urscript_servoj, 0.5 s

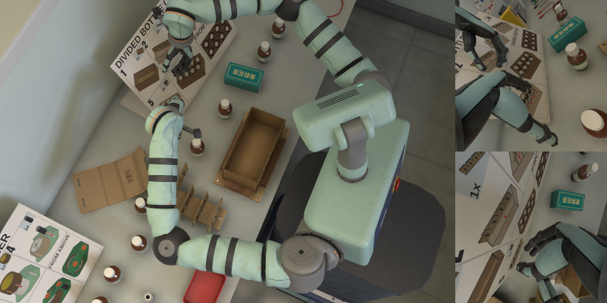R joints 112 54 -79 72 -101 107 -44, 637 -128 178, 35 63 -69, -50 -50 -71, 22, tips 13 22 104, 18 56 105, 3 57 105. L joints 90 38 -51 91 106 -85 25, 562 -22 122, -2 1 -100, -39 92 2, 81, tips 12 11 103, 18 -87 105, 3 -90 105. Torso joints 142. Base. Camera 215 419 1326, 14 -32 -94, -91 -41 0
servoj([1.9552, 0.9438, -1.3811, 1.2500, -1.7621, 1.8648, -0.7708]) # right
rq_move(185) # right
set_thumb([0.013, 0.022, 0.104]) # right
set_index([0.018, 0.056, 0.105]) # right
set_middle([0.003, 0.057, 0.105]) # right
servoj([1.5653, 0.6659, -0.8861, 1.5808, 1.8448, -1.4808, 0.4429]) # left
rq_move(0) # left
set_thumb([0.012, 0.011, 0.103]) # left
set_index([0.018, -0.087, 0.105]) # left
set_middle([0.003, -0.090, 0.105]) # left
set_torso([0.142])
set_base([0.000, 0.000, 0.0000])

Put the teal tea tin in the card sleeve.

servoj([1.9999, 0.9379, -1.4020, 1.1786, -1.7598, 1.9198, -0.8445]) # right
set_thumb([0.013, 0.022, 0.105]) # right
servoj([1.7602, 0.3738, -1.0442, 1.5087, 1.6475, -1.5205, 0.5601]) # left
rq_move(2) # left
set_thumb([0.013, 0.011, 0.103]) # left
set_index([0.018, -0.089, 0.104]) # left
set_middle([0.003, -0.089, 0.105]) # left
